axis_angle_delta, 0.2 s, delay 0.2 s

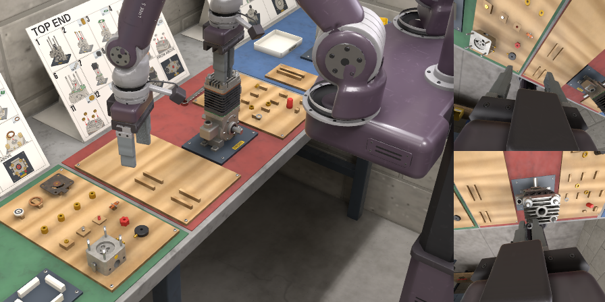R 421 25 1073, 0 0 -100, 9 -100 0, 15. L 422 318 1034, 0 0 -100, 34 -94 0, 68. Base. Camera -291 1036 1771, 46 -66 -59, -82 -58 2

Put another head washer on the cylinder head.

right position: 0.1 0.0 -0.3; rotation: 0.87 -0.06 -0.49 0.1; gripper: 0.8
left position: 0.0 0.0 0.0
base: 0.0 0.0 0.0
